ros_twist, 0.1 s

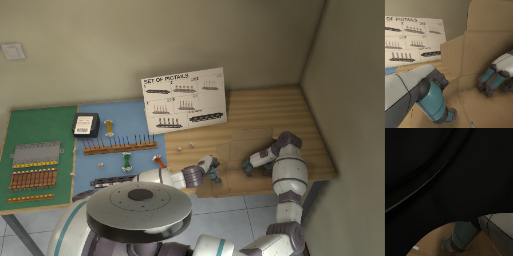R 759 -261 823, 0 0 -100, -29 96 0, 51, tips 21 21 153, 30 92 154, 6 93 154. L 690 -84 842, 20 -49 -85, -93 -37 0, 51, tips 21 -22 153, 30 -94 155, 6 -94 154. Base. Camera -302 -231 2403, 61 17 -78, 28 -96 1

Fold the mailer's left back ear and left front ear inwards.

right_twist: {linear: {x: 0.000, y: 0.000, z: 0.000}, angular: {x: 0.00, y: 0.00, z: 0.00}}
right_gripper: {position: 0.050}
right_thumb: {thumb_x: 0.000, thumb_y: 0.000, thumb_z: 0.000}
right_index: {index_x: 0.000, index_y: 0.000, index_z: 0.000}
right_middle: {middle_x: 0.000, middle_y: 0.000, middle_z: 0.000}
left_twist: {linear: {x: -0.037, y: -0.153, z: 0.006}, angular: {x: 0.76, y: 0.30, z: 0.01}}
left_gripper: {position: 0.051}
left_thumb: {thumb_x: 0.000, thumb_y: 0.000, thumb_z: 0.000}
left_index: {index_x: 0.000, index_y: 0.000, index_z: 0.000}
left_middle: {middle_x: 0.000, middle_y: 0.000, middle_z: 0.000}
cmd_vel: {linear: {x: 0.000, y: 0.000}, angular: {z: 0.00}}
